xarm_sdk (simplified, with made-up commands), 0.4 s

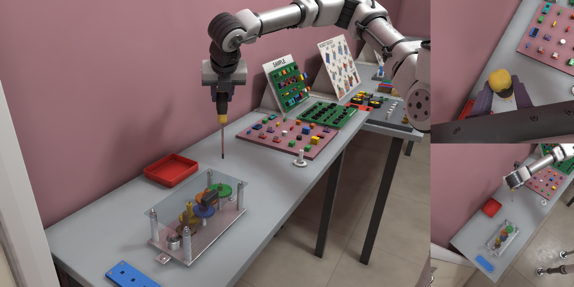R 709 175 990, 47 -30 -83, -53 -85 1, 32. Base. Camera 12 692 1275, 73 -52 -44, -58 -82 1
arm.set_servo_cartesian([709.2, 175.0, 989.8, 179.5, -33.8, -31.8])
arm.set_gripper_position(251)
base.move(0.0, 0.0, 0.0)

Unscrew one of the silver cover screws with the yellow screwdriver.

arm.set_servo_cartesian([656.9, 185.7, 978.8, 178.4, -60.5, -16.8])
arm.set_gripper_position(3)
